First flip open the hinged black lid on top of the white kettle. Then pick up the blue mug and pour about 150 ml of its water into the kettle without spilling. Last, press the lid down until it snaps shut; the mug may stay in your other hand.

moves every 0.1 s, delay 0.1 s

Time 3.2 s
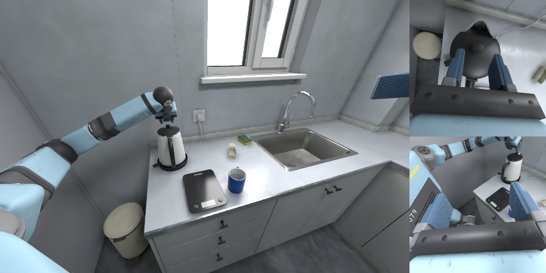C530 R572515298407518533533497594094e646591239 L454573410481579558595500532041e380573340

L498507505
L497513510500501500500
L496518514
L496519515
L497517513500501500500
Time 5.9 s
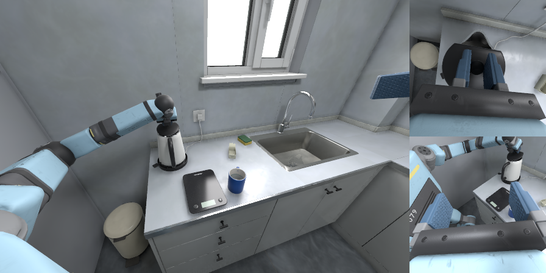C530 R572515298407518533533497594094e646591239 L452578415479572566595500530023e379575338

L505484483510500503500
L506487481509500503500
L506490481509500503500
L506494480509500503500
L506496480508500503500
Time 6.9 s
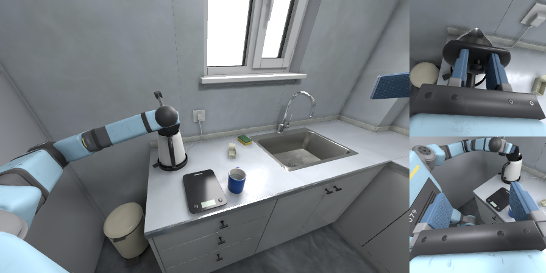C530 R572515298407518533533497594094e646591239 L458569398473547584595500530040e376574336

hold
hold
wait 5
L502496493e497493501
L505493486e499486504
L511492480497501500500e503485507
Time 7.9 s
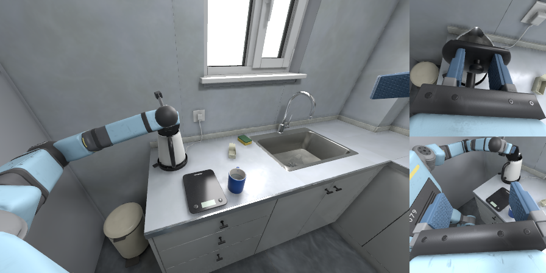C530 R572515298407518533533497594094e646591239 L458569397473547584595500530040e376573337

L518496478494502500500e510485511
L526506484489503500500e518487516
L532517492485505500500e522491517
L534522497483505499500e524491517
L533523497483505499500e524488516
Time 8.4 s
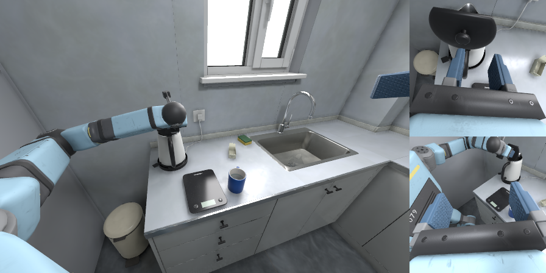C530 R572515298407518533533497594094e646591239 L471572388478562575597505524040e386564345

L532522497483506500500e524492514
L532521497483505500500e527501513
L533522497483505499500
L533522497483506499503
L532522496484505499500
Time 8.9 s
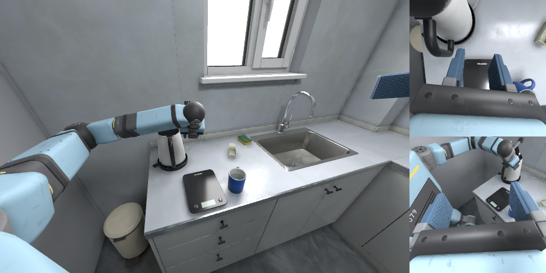C530 R572515298407518533533497594094e646591239 L490584387485584553599510512040e400565353

L532521496484505499500
L533521496483506499500e530505508
L533521496483506500500e528498508
L532521497484505500500e529500507
L532520496484505499500
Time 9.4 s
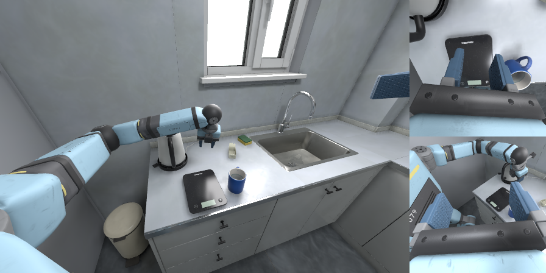C530 R572515298407518533533497594094e646591239 L508596385490596525599511498043e417568357

L532520496484505499500
L532520497484505499500
L532520496483505499500
L532520496483505500500
L532520496484505500500e537508498
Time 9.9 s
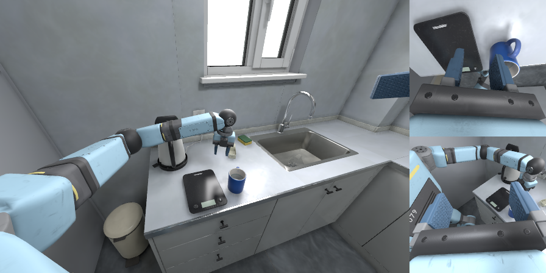C530 R572515298407518533533497594094e646591239 L526607383492599493599507485043e437574358

L531519496485505499500e535499499
L528517496486505499500e534499498
L524514497488504500500e532503496
L518511498491503500500
L511507499494502499500
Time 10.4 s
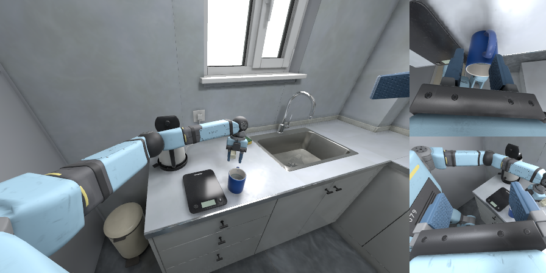C530 R572514298407518533533497594094e646591239 L541617381490594467597501475043e455575356

L505503499
L501501499499500500500
L500500500
hold
L500501500
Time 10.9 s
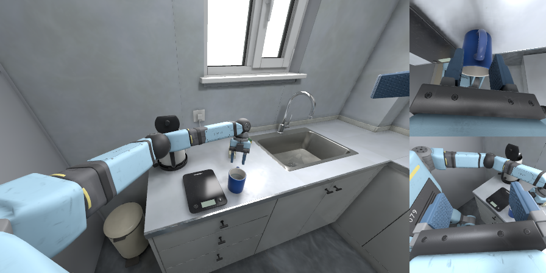C530 R572514298407518533533497594094e646591239 L544618381490593463597500474043e457576356

L501507499
L501515498
L501523497
L502528496501500500500
L501526494
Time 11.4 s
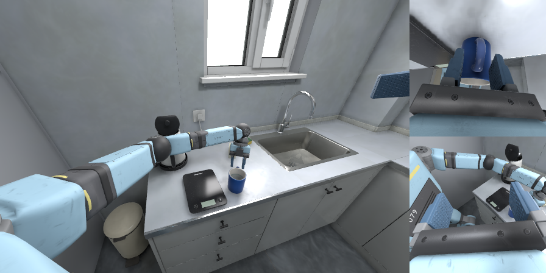C530 R572514298407518533533497594094e646591239 L544627379490593464597500474043e458580354

L499522493
L498515492
L498510492
L499505495
hold
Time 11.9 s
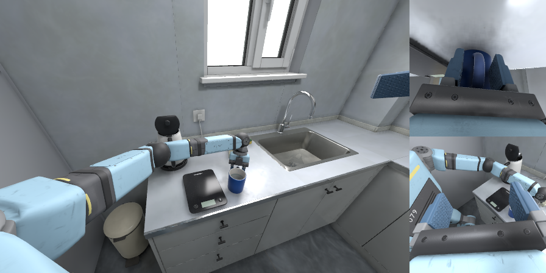C530 R572514298407518533533497594094e646591239 L544635375490593464597500474043e456584353

hold
L500499500500500500460
L500499500500500500460
L500500500500500500460
L500500500500500500462
hold
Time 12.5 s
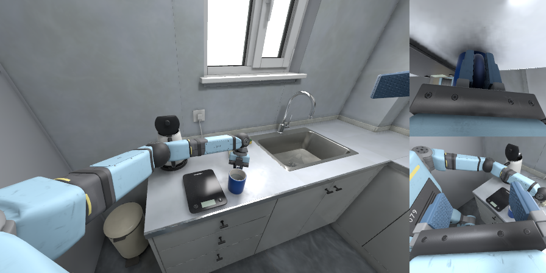C530 R572514298407518533533497594094e646591239 L544635375490593464597500474014e456584353

hold
hold
hold
hold
hold
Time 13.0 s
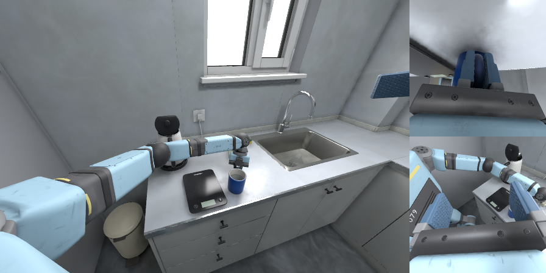C530 R572514298407518533533497594094e646591239 L544635375491593464597500475014e456584353

L499491500
L499480500
L496467504499502500500
L492459510499504500500
L484460521500508499500
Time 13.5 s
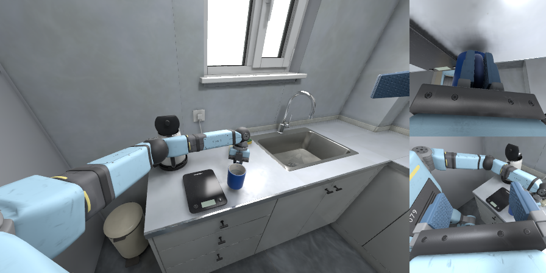C530 R572514298407518533533497594094e646591239 L542625377490593465596500472014e455581355

L476466531501512498500e487469510
L472471536501513498500e486469509
L471472537501513498500e486470507
L472473536501513498500e488470506
L472472537501513498500e490474504
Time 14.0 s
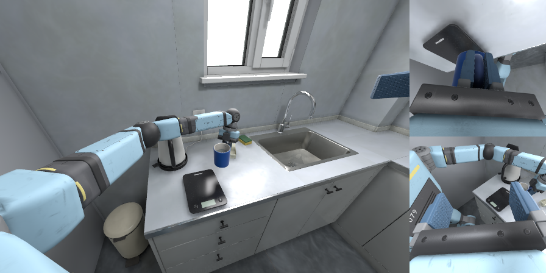C530 R572515298407518533533497594094e646591239 L527607397486595472585497448014e446562360

L471472537501513498500e492479503
L471472537502514498500
L471472537502514498500
L472473536501513498500
L472473536502513497500
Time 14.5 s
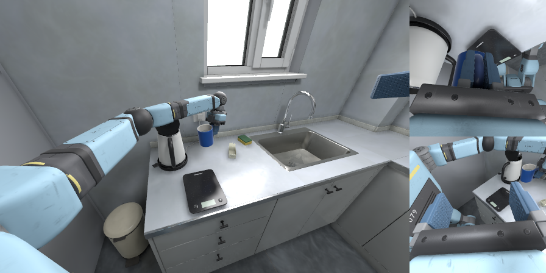C530 R572515298407518533533497594094e646591239 L510592417484597479568495427014e442552361

L471473535502513497500
L467474530503512494500
L465476523504510491500
L468482511505505488500
L475489499504501488500
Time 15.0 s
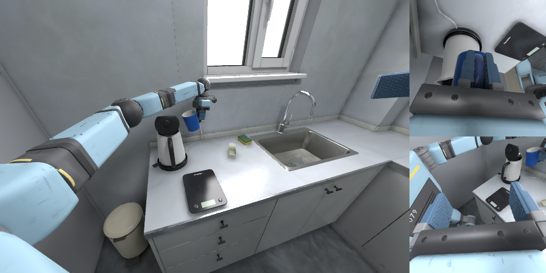C530 R572515298407518533533497594094e646591239 L493580431497599489552493415014e430546361

L482494495502500491500
L489495496501500494500
hold
L499497499500500500500
L500498499
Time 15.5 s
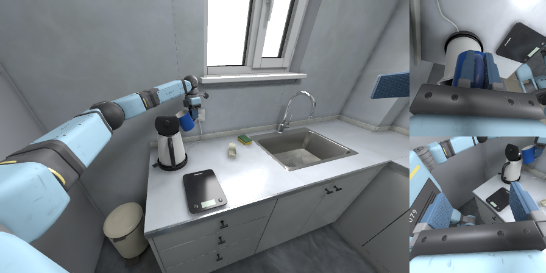C530 R572515298407518533533497594094e646591239 L487578430507599492551490414014e418547359

hold
hold
hold
hold
hold
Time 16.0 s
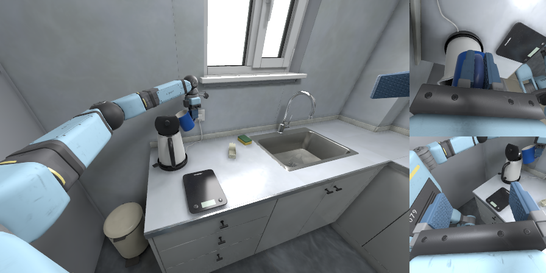C530 R572515298407518533533497594094e646591239 L487578430507599492551490414014e418547359

hold
hold
hold
hold
hold
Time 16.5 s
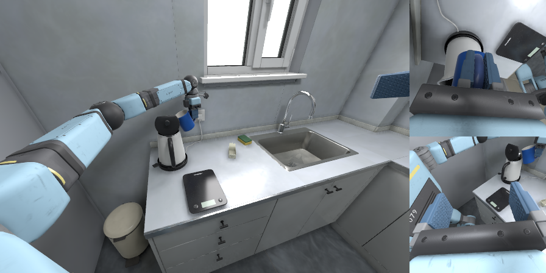C530 R572515298407518533533497594094e646591239 L487578430507599492551490414014e418547359

hold
L500497498499500500500
L498494498500500497500
L493489497502500491500
L489485496504500486500
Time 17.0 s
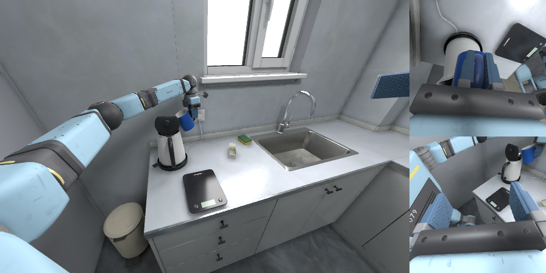C530 R572515298407518533533497594094e645591239 L487577429512599493550488414014e417548359

L489485496505500483500
L492487497505500482500
L495491498505500482500
L495494498505501483500
L494494498505501483500
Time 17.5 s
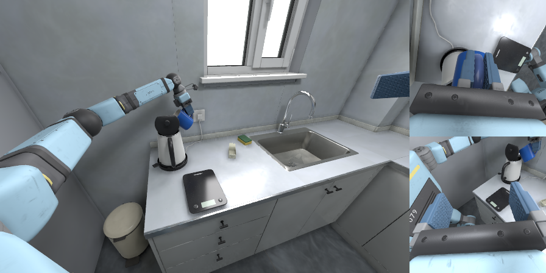C530 R572515298407518533533497594094e646591239 L482571428547588504544481412014e397553352

L494492498505500482500
L494491498504500484500
L493492498504500487500
L493492497504500488500
L493492497503500487500
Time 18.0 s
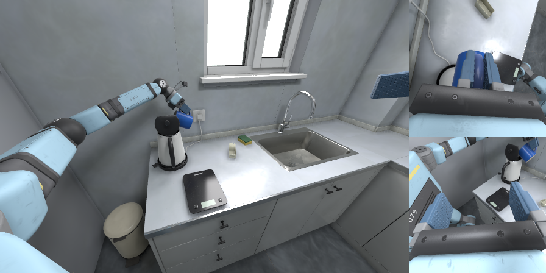C530 R572515298407518533533497594094e646591239 L479567427570570511538477410014e385559346

L492493497503500487500
L492494497503500488500
L491494498504500488500
L492494497504500488500
L495496498502500493500
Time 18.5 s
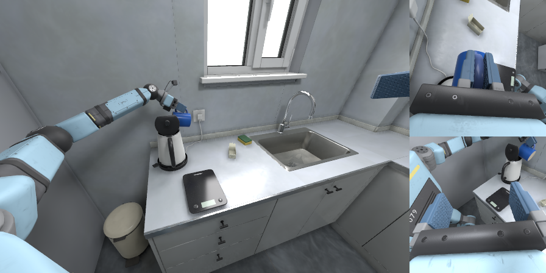C530 R572515298407518533533497594094e646591239 L475565426585550516532475409014e377563340

hold
L503501500499500503500
L506502501497500507500
L508504502496500512500
L509505503496500515500
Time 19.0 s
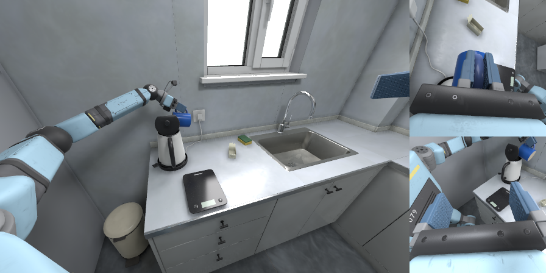C530 R572515298407518533533497594094e646591239 L477566426580558514534475409014e380561342

L509506502495500516500
L509506502495500516500
L508506502495500516500
L507506502495500516500
L506505501495500516500
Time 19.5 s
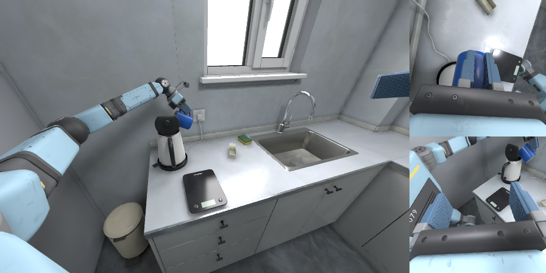C530 R572515298407518533533497594094e646591239 L481570428558581507541478412014e392556350

L505504501495500516500
L504502501496500516500
L504501500496500516500
L505504500495500516500
L506509502495500516500
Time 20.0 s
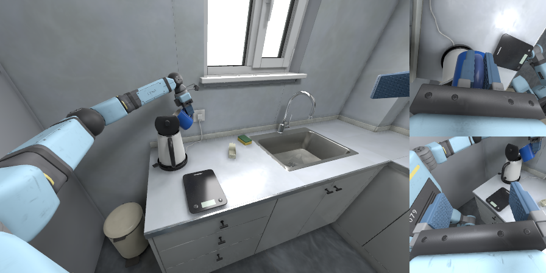C530 R572515298407518533533497594094e646591239 L483572428531595499547484413014e405551356

L509512503495500517500
L510512503495500517500
L510510502496500514500
L508507501497500511500
L504504500498500506500
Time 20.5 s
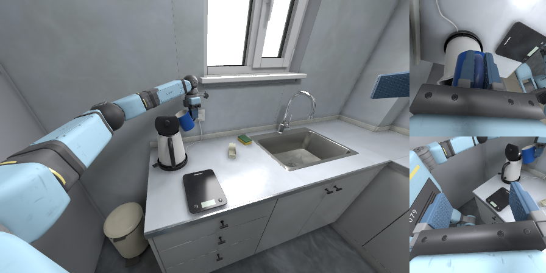C530 R572515298407518533533497594094e646591239 L488579430504600491551490415014e421548360

L502501500499500502500
L500499500
hold
hold
hold
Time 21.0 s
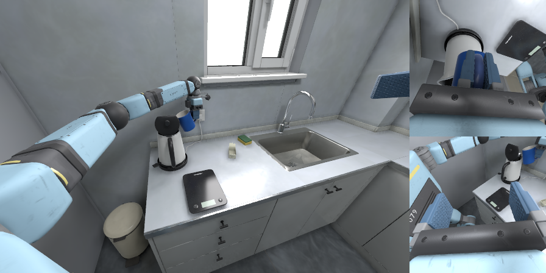C530 R572515298407518533533497594094e646591239 L489579430502599490551490415014e422548360

hold
hold
L499499500
hold
hold
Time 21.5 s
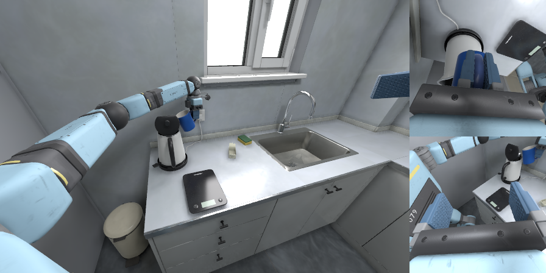C530 R572515298407518533533497594094e646591239 L488579430502599490551490415014e422548360

hold
hold
hold
hold
hold
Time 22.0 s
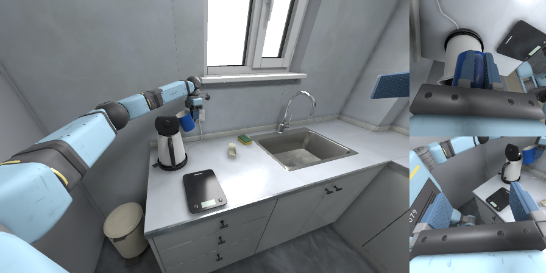C530 R572515298407518533533497594094e646591239 L488579430502599490551490415014e422548360

L505499501499500504500
L512501502498500507500
L521503502497499510500
L528507499496497512500
L532514486496494511500
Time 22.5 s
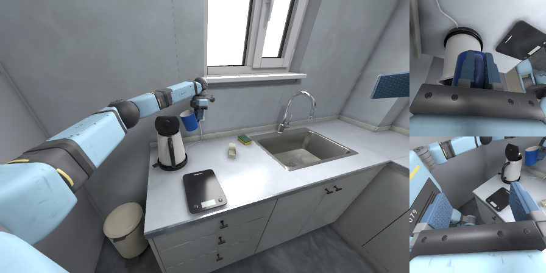C530 R572515299407518533533497594094e646591239 L495581431492599486553493416014e432547361

L533521473497490509500
L531524466497487506500
L529524463497486503500
L529524462498487503500
L528525462498487503500e504513499
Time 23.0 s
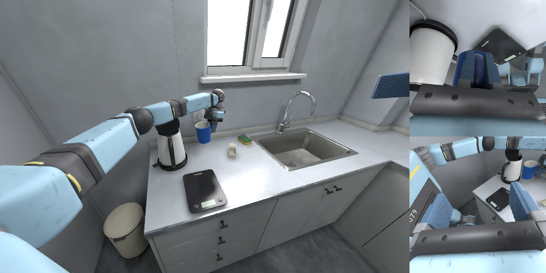C530 R572515298407518533533497594094e646591239 L514595413484596478573496431014e443555361

L529525462497486503500e507513498
L528524463497486503500e509518497
L529524462497486503500e509518496
L529525462497486502500
L529525462497487502500
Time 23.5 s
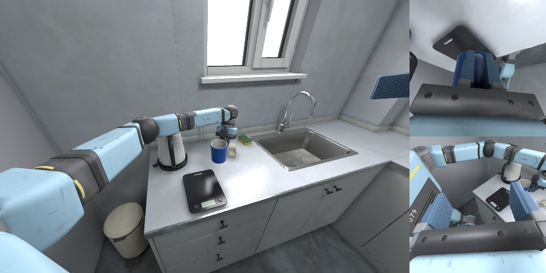C530 R572515298407518533533497594094e646591239 L529608394486594470587498451014e447562360

L528525463497487503500
L527527466498487503500
L523530471498489502500
L514533481498493501500
L506534492
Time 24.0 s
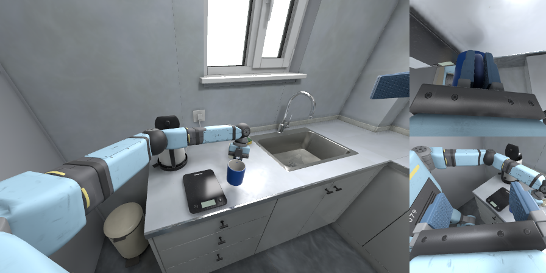C530 R572515298407518533533497594094e646591239 L543627376490593464596501474014e455574357

L502526499
L500517500500500500526
L500508500
L500501500500500500500
L500500500
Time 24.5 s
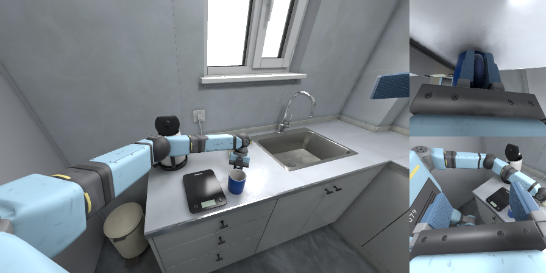C530 R572515298407518533533497594094e646591239 L544635375490593464597500474026e456578355

hold
hold
hold
hold
L500491502
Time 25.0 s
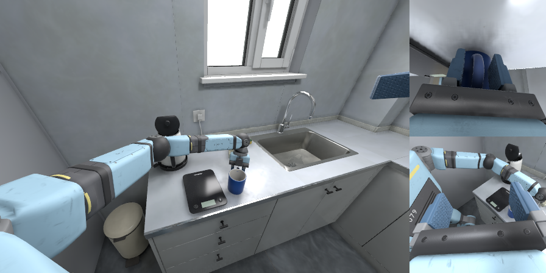C530 R572515298407518533533497594094e646591239 L544635375490593464597500474040e456578355

L500481505
L500470508
L498462509502499500500
L489456509507498500500
L479457507512497500500
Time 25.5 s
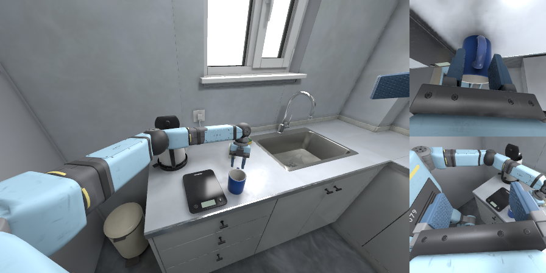C530 R572515298407518533533497594094e645591239 L542618379491594469597502476040e452569358

L471463505515495500500
L468470504517495500500
L467473503517495500500
L467474502517495500500
L467474502517495501500
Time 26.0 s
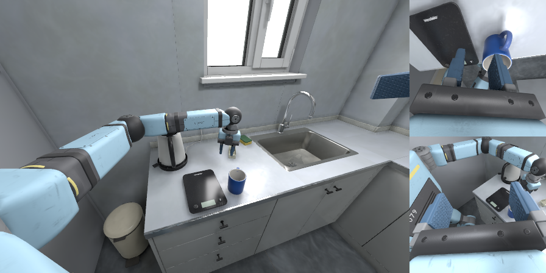C530 R572515298407518533533497594094e646591239 L526602381492600496599507485040e434560361

L467473502517495501500
L466473502517494500500
L466473503517494500500
L467473503517495501500
L467473502517495501500
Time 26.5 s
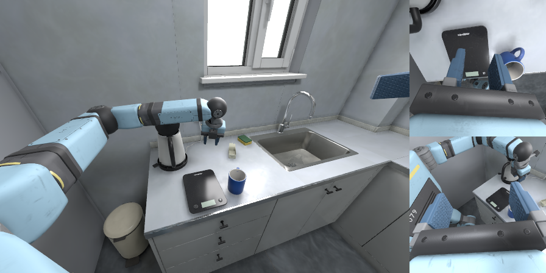C530 R572515298407518533533497594094e646591239 L506585382490594532599510500040e411549358

L467474502517495501500
L466476502517495500500
L466477502517495500500
L466479501517494501503
L466481501517494501500
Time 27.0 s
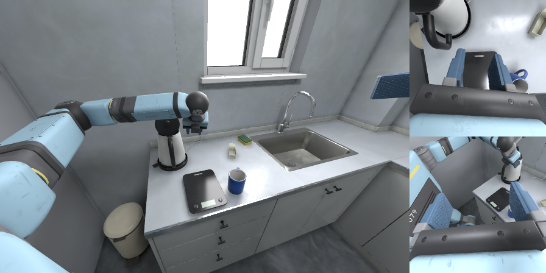C530 R572515298407518533533497594094e646591239 L487571383485578560599509514040e394545352

L467483502517495500500
L466486502518495500500
L466489501518495501500
L467490501516495501500e475498483
L470492503515495500500
